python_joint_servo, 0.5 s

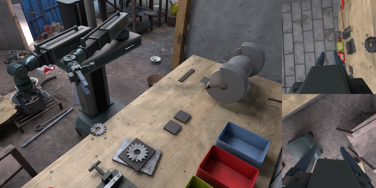R joints 78 8 8 0 -90 -47, 134 -577 846, 0 0 -100, -51 -86 0, 80. L joints -68 94 102 -90 -49 0, 493 -467 1086, 94 -34 1, 1 0 -100, 30. Torso joints 596. Camera 1056 -807 1568, -50 59 -63, 77 64 0
right.servo_j([1.367, 0.008, 0.008, 0.001, -1.572, -0.828])
right.gripper.move(0.080)
left.servo_j([-1.195, 0.094, 0.102, -1.579, -0.852, 0.008])
left.gripper.move(0.030)
torso.move(0.596)

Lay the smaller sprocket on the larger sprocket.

right.servo_j([1.366, 0.008, 0.008, 0.001, -1.572, -0.827])
left.servo_j([-1.194, 0.095, 0.102, -1.579, -0.851, 0.008])
torso.move(0.571)
